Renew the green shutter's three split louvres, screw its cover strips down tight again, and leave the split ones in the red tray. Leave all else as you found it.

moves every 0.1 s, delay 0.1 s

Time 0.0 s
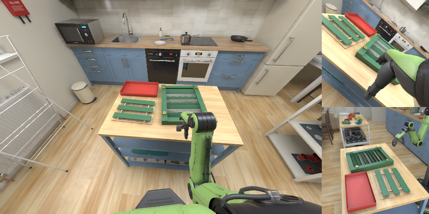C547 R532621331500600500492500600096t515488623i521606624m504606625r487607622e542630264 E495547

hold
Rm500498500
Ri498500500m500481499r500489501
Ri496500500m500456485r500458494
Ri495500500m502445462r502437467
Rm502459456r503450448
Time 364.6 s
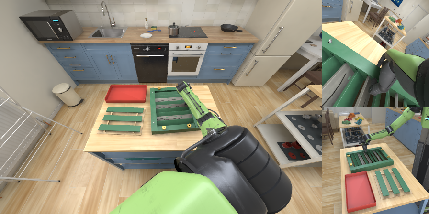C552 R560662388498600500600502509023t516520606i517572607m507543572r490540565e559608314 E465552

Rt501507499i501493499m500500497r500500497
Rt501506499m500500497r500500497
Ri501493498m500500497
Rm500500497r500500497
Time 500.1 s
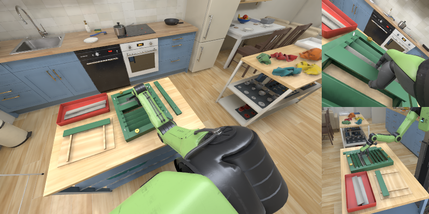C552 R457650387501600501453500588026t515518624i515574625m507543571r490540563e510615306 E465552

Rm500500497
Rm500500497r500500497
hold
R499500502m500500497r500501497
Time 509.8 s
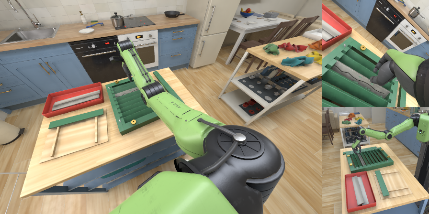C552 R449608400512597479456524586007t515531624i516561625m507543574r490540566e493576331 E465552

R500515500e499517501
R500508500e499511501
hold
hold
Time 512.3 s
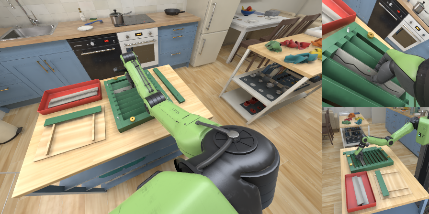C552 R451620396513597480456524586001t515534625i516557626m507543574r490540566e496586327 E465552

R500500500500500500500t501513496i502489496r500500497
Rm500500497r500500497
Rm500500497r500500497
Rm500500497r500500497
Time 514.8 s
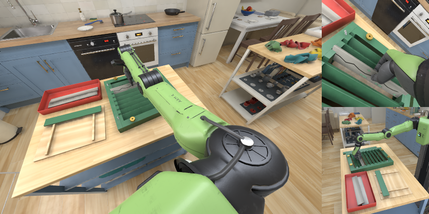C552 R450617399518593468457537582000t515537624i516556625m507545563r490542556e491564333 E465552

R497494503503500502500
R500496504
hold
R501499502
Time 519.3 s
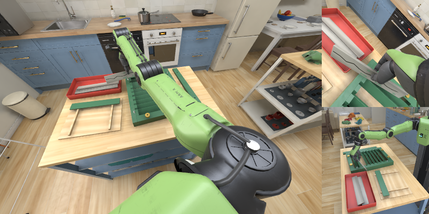C552 R446598405512597477455526585000t516538624i516556625m507545563r490543556e491555334 E465552

B500500574
B500500579
R499500499 B500500582
B500500584
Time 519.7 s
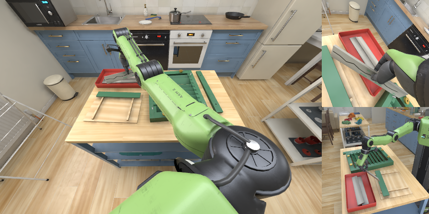C552 R446598405512597477455526585000t516538624i516556625m507545563r490543556e491555334 E465552

B500500586
B500500587
B500500586
B500500585
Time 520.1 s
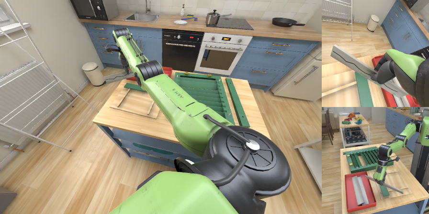C552 R446598405512597477455526585000t516538624i516556625m507545563r490543556e491555334 E465552

B500500583
B500500581
B500500577
B500500573
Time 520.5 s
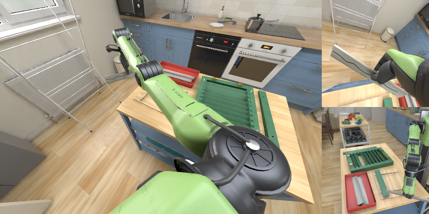C552 R446598405512597477455526585000t516538624i516556625m507545563r490543556e491555334 E465552

R500499500 B500500567
B500500561
B500500555
B500500547
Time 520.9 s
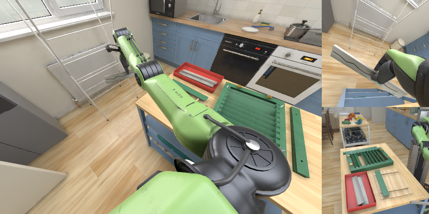C552 R446598405512597477455526585000t516538624i516556625m507545563r490543556e491555335 E465552

R501500500 B500500539
B500500531
B500500523
R500499501 B500500514
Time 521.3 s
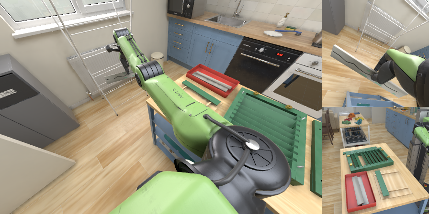C552 R447598405513597477455526585000t516538624i516556625m507545563r490543556e491555335 E465552

R501499501
hold
hold
hold
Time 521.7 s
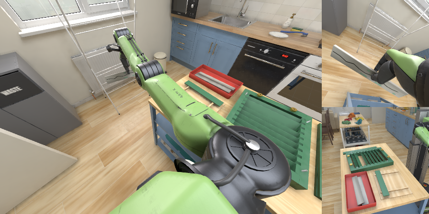C552 R447598405513597477455526585000t516538624i516556625m507545563r490543556e491555335 E465552

hold
R510500503501502500500
R522500506501505500500
R535500509502508500500
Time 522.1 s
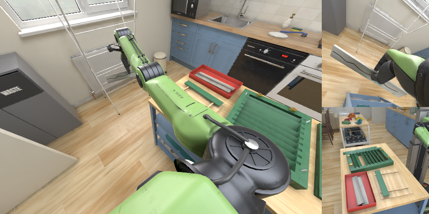C552 R451598407512597478458525587000t516538624i516556625m507545563r490543556e494560335 E465552

R543499509504510499500
R549500507505511499500
R552500505506511498500
R555500503507512498500t502510497
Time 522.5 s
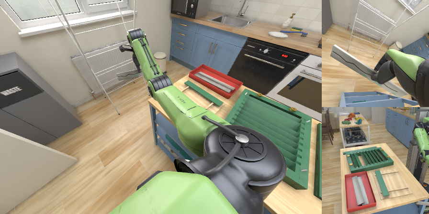C552 R470598410510598483472519594000t516538624i516556625m507545563r490543556e504575336 E465552

R557501502508512498500
R558500502509513497500
R558500503509513497500
R558500503509513497500
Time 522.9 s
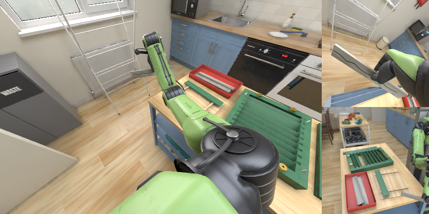C552 R494598412511599494490507599000t516538624i516556625m507545563r490543556e520587335 E465552

R557500503510513497500
R557500504510514497500
R558501505509514497500
R558501505509514496500
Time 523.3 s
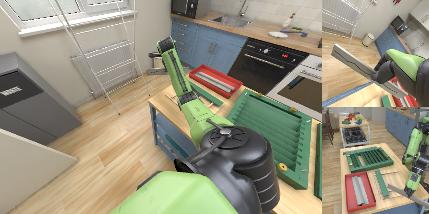C552 R517598414515599506510493599000t516538624i516556625m507545563r490543556e538592333 E465552

R556500506509513496500
R556500506509514497500
R556500506508514497500
R557501507508514497500
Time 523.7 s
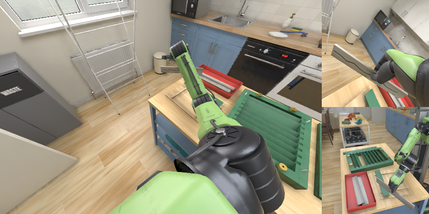C552 R541599417522597514529480594000t516538624i516556625m507545563r490543556e555592330 E465552

R557501507508513497500
R556501507508513497500
R556500507508513498500
R556500507508512498500
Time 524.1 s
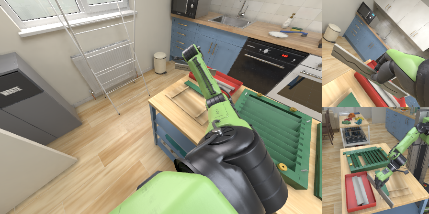C552 R565599421528594520545468584000t516538624i516556625m507545563r490543556e569588327 E465552

R556500506508512498500
R556500506508512499500
R557500505509511499500
R556500504509510499500
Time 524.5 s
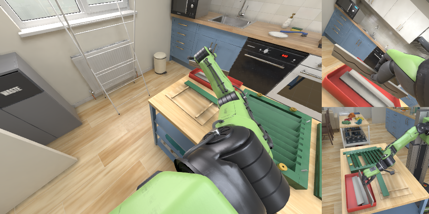C552 R588599424533591526557459571000t516538624i516556625m507545563r490543556e579582324 E465552

R554500503508510500500
R545500502507508501500
R534500500506506500500
R518499499
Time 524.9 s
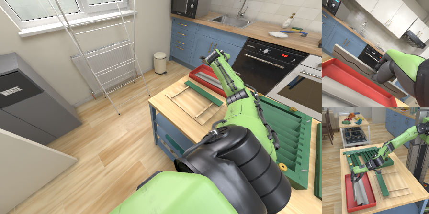C552 R607599425536588531565452559000t516538624i516556625m507545563r490543556e584578322 E465552

hold
R500499499
hold
hold
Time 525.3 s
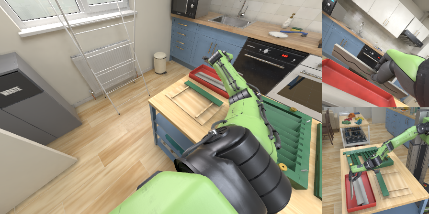C552 R609599425537588532565452558000t516538624i516556625m507545563r490543556e585577321 E465552

hold
hold
hold
R499499499
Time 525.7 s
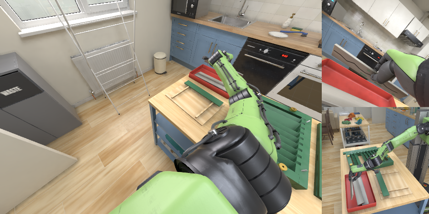C552 R609599425537587532565452558000t516538624i516556625m507545563r490543556e585577321 E465552

hold
hold
hold
R503519499499500501500
R505537498499499503500
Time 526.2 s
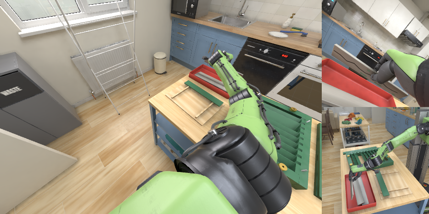C552 R609599425537587532565452558000t516538624i516556625m507545563r490543556e585578321 E465552

R505541499498499503500
R503529500498499503500
R500519500498499502500
R499514500499499501500
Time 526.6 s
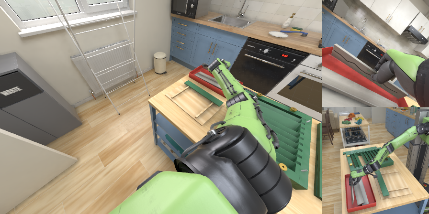C552 R611615425533590529567456560000t516538624i516556625m507545563r490543556e583582320 E465552

R500509500499499501500
R500506500
R496502497500500500500
R493501494501500499500t500507498i501493498
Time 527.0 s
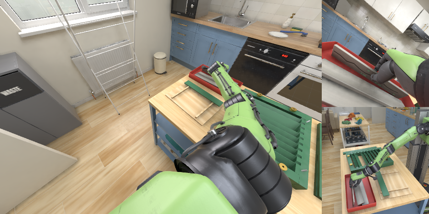C552 R611618425531591529566458562000t516538624i516556625m507545563r490543556e582583320 E465552

R495499495t500503499i500498499
Rt500499500i500501500
Rt501498500i500502500
R499500500t501497500i500503500
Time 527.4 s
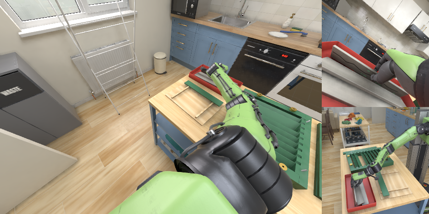C552 R609618423532590529566456561000t515536624i516557625m507545563r490543556e584583319 E465552

Rt500496500i499504500
Rt499493500i499507500m500500502r500498504
Ri499506500m500499507r500499505
Rm500499505r500499505
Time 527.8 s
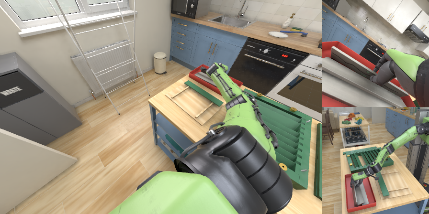C552 R609618423532590529566457561009t516530624i515563625m507545564r490542558e584583319 E465552

Rt500498500i500502500r500499505
R499499499i500501500m499499504r500499505
R496496496501501499500r500499504
R493493494t500496500i500504500
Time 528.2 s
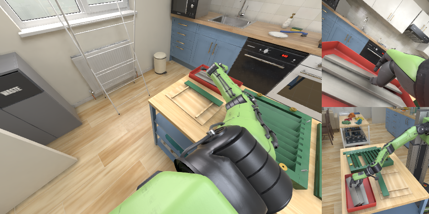C552 R609618423532590529566456561012t515528624i515566625m506543570r490541565e585583319 E465552

R495494495501500499500t500487500i500512500m500500502
R498497498t500486500i500514500m500501502
R499499500500500500500t500489500
Rm500501501
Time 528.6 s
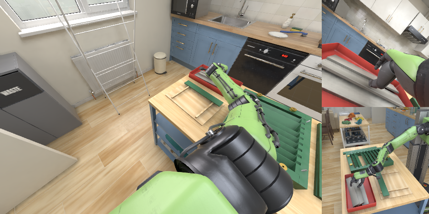C552 R607616421534589530566455560031t515515624i515579625m506543573r490540566e586583318 E465552

hold
hold
hold
hold
hold
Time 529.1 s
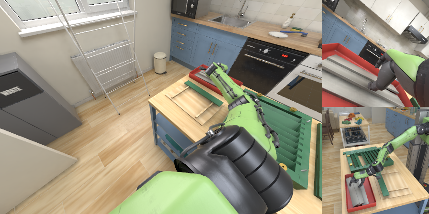C552 R607616422534589530566455560035t515513624i515581625m506544574r490540566e586583318 E465552

R500499500
R500494500e501493500
R500486500e501486499
R500478499e501479500
R500473499e501476500
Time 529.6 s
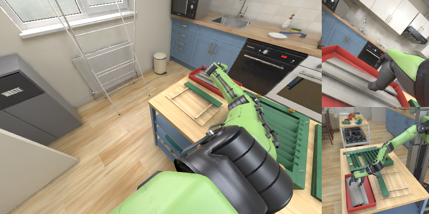C552 R607616422534589530566455560035t515512624i515581625m506544574r490540566e586583318 E465552

R500470499e501475500
R500473500e501476500
R500475499e500476500
R500476499e500477500
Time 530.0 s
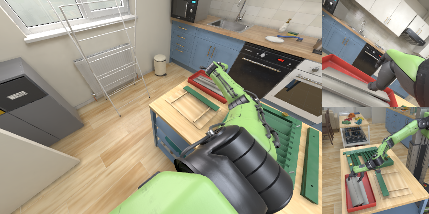C552 R607615422534589530566454560035t515512624i515581625m506544574r490540566e586582318 E465552

R500476499e500477500
R500477499e500477500
R500477499e500477500
R500477500e500477500
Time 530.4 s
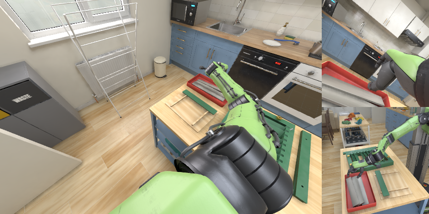C552 R607615421534589530566454560035t515512624i515581625m506544574r490540566e586582318 E465552

R500480500e500478499
R500487499e500483499
R500494499
hold
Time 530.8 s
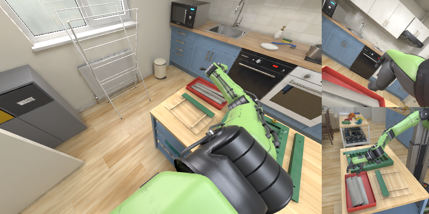C552 R607617421534589530566455560035t515512624i515581625m506544574r490540566e586583318 E465552

hold
hold
hold
R490502497499500500500
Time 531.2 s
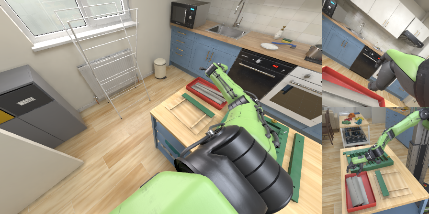C552 R607616421534589530566455560035t515512624i515581625m506544574r490540566e586583318 E465552

R480505493498500501500
R468510488496500502500
R459513484494499502500
R454515482494498503500
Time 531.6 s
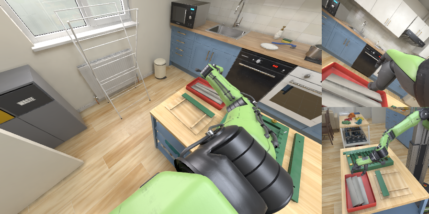C552 R595620417531591526566459563035t515512624i515581625m506544574r490540566e584587316 E465552

R452515481494498504500
R452515481494498505500
R452516482494498506500
R452516482494497507500
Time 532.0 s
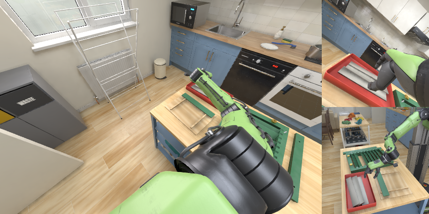C552 R575627408524595519567469568035t515512624i515581625m506544574r490540566e580594315 E465552

R452516482494497507500
R451516481493496507500
R452516482493496508500
R452516482494496508500
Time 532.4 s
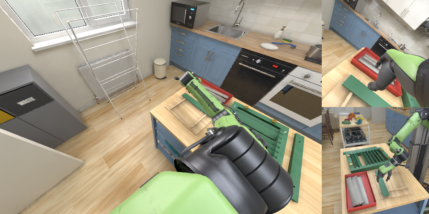C552 R555634400514598511566483573035t515512624i515581625m506544574r490540566e571603313 E465552

R454515483494496508500
R462512486494497507500
R471509489495498505500
R484505494
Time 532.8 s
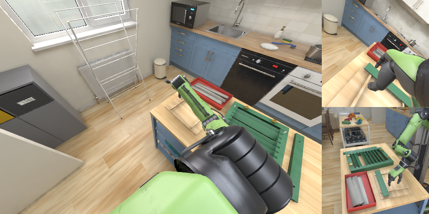C552 R539639394504600504563494577035t515512624i515581625m506544574r490540566e562609312 E465552

R494502498
hold
hold
hold
B500500499
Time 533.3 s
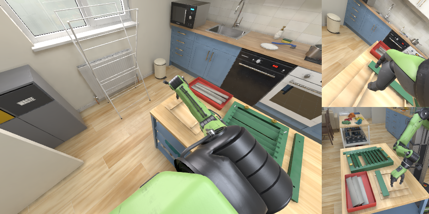C552 R538639393503600503563496577035t515512624i515581625m506544574r490540566e561609312 E465552

B500500490
B500500472
R501500500 B500500454
R502500499 B500500444
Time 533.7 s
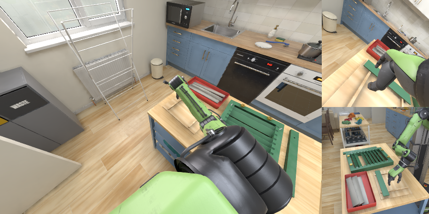C552 R538639393503600503563496577035t515512624i515581625m506544574r490540566e562609312 E465552

B500500445
B500500455
B500500473
hold
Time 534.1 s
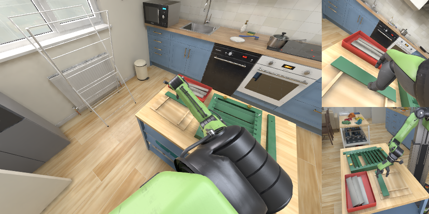C552 R538639393503600503563496577035t515512624i515581625m506544574r490540566e561610312 E465552

R498500501
hold
hold
hold
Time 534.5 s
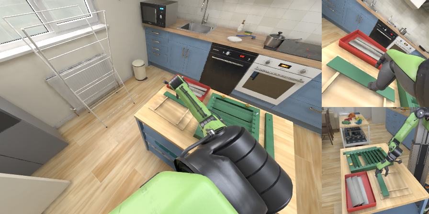C552 R538639393503600503563496577035t515512624i515581625m506544574r490540566e561610312 E465552

R501513500499500501500
R501526500499499501500
R501530499498499502500
R501523500
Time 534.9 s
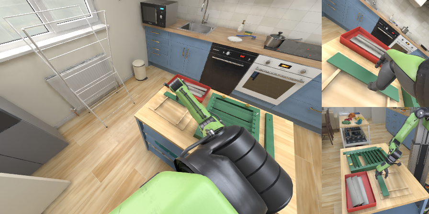C552 R538647393501600501563498578035t515512624i515581625m506544574r490540566e561611310 E465552

R500517500499500501500
R499512500499500501500
R499508500
R500505500
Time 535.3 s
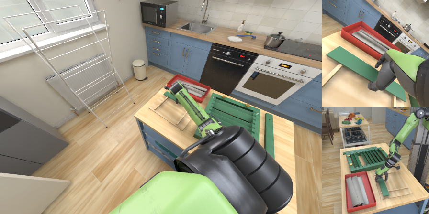C552 R538653393500600500563500578035t515512624i515581625m506544574r490540566e559612309 E465552

hold
hold
Rt500506500i500496500
Ri500495500
Rt500506500i500495500
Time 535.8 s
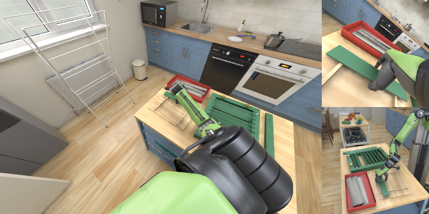C552 R538654393500600500562500578032t515515624i515579625m506544574r490540566e560613309 E465552

Rt500504500i500495500
Rt500499500i500499500
Rt500503500i500496500r500500499
Rt500508499i500492499m500500497r500500497
Rt501512498i501489498
Rm500500497r500500497
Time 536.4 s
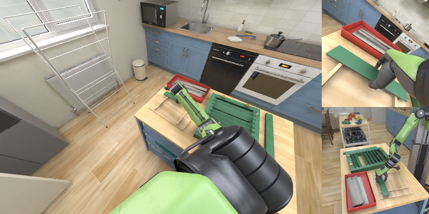C552 R538654393500600500562500578027t515518624i515575625m506544572r490540564e560613309 E465552

Rt500513498i501488498m500500497r500500497
Rm500500497
Rm500500497r500500497
Rt501512498m500500497
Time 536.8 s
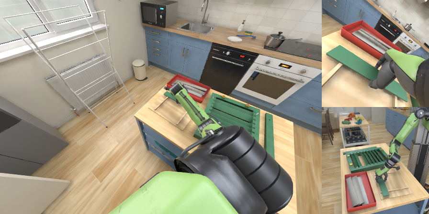C552 R538654393500600500562500578026t515519624i515575625m506544569r490540561e560613309 E465552

Rm500500497r500501497
hold
Rm500500497r500501498
R501500500
